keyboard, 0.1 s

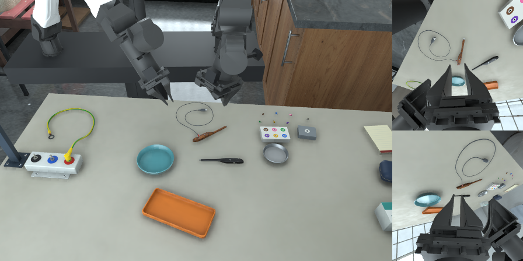R -77 556 664, 50 79 -35, 85 -38 36, 15. L 73 538 647, -24 97 -11, 71 10 -69, 30. Camera 649, 0 72 70, 100 0 0

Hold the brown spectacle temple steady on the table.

R> d3 f7 s1 k1 l1 L> a1 f11 s6 k1 e3 j1
